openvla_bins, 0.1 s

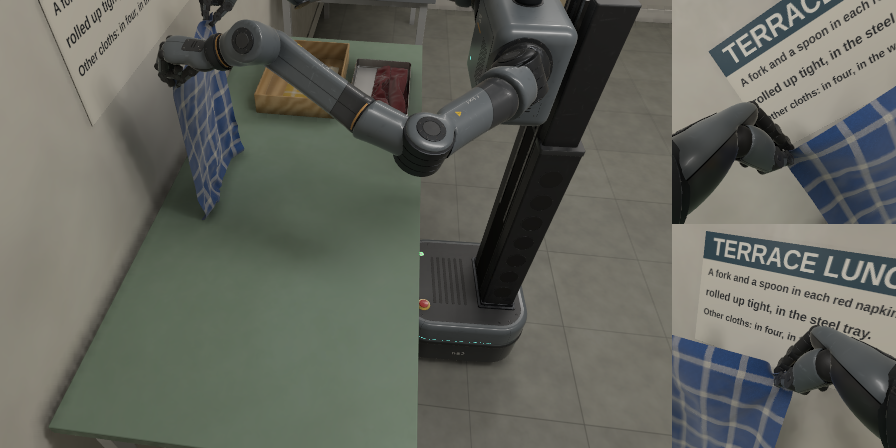R -304 -496 1202, -49 83 26, -86 -40 -32, 0, tips 17 40 125, 24 53 125, 6 48 125, -14 43 56. L -328 -296 1009, -49 42 77, 85 40 33, 0, tips 15 -37 124, 24 -50 125, 6 -47 124, -14 -42 57. Base. Camera 963, 1 -68 -73

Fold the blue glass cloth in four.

135 132 131 128 128 128 0 128 128 128 128 128 128 128 128 128 128 128 128 135 131 131 128 128 128 0 128 128 128 128 128 128 128 128 128 128 128 128 128 128 128
